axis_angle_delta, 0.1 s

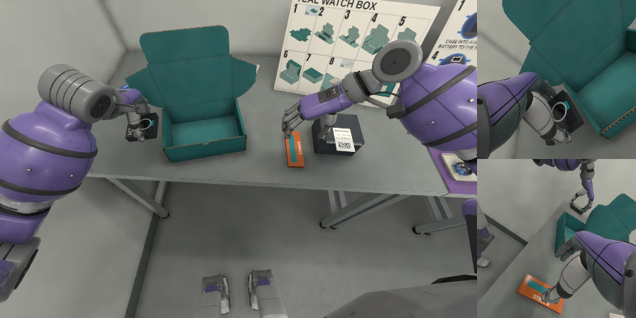R 396 -211 976, 0 2 -100, 15 99 2, 72, tips 15 3 125, 21 90 125, 4 90 126, -12 91 122. L 470 214 978, 0 7 -100, -100 0 0, 70, tips 16 -4 125, 21 -89 125, 4 -89 125, -12 -89 122. Base. Head -6 60. Camera 103 -7 1388, 50 -5 -87, -10 -99 0

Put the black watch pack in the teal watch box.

right position: 0.6 0.1 -1.6; rotation: 0.35 -0.48 0.81 1.0; gripper: 7.2; thumb: 0.0 0.0 0.0; index: 0.0 0.0 0.0; middle: 0.0 -0.1 0.0; ring: 0.0 0.0 0.0
left position: 0.3 -3.1 -0.1; rotation: 0.02 -0.02 1.00 1.8; gripper: 5.6; thumb: 0.0 -1.8 0.0; index: 0.0 1.1 0.0; middle: 0.0 0.5 0.0; ring: 0.0 0.2 0.0
base: 0.0 0.0 0.0
